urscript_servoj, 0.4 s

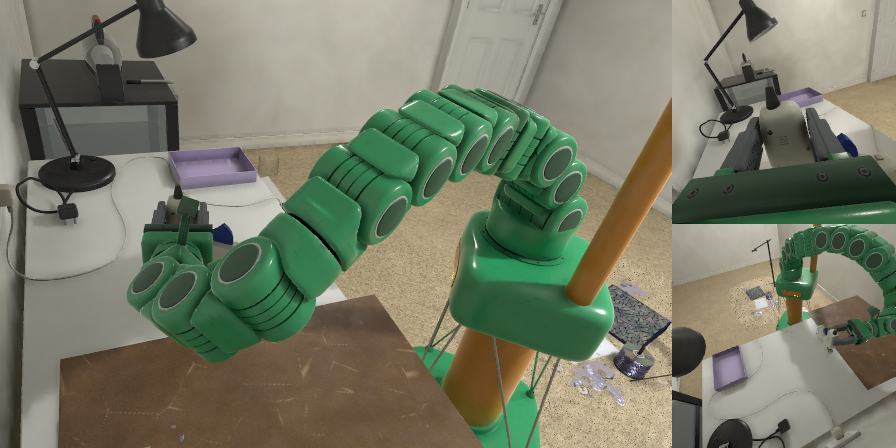R joints -45 24 -11 12 -62 38 -52, 639 386 954, 50 -87 -4, -87 -50 0, 53. Camera 265 943 1388, 18 -82 -54, -94 -30 15
servoj([-0.7914, 0.4206, -0.1877, 0.2166, -1.0757, 0.6690, -0.9046])
rq_move(111)

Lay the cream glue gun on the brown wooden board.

servoj([-0.8800, 0.3575, -0.1162, 0.2418, -0.8254, 0.5919, -0.9133])
rq_move(138)
